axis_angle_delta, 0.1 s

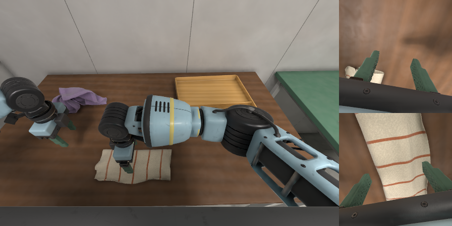R 383 135 61, 0 1 -100, -100 -2 0, 96. L 444 373 99, 3 0 -100, 100 1 3, 60. Base. Head 0 50. Camera 165 0 560, 64 0 -77, 0 -100 0

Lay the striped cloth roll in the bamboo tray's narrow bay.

right position: 0.1 0.0 -0.5; rotation: 0.51 -0.84 -0.20 0.1; gripper: 9.1
left position: 0.0 0.0 -0.1; rotation: 0.72 -0.44 0.53 0.1
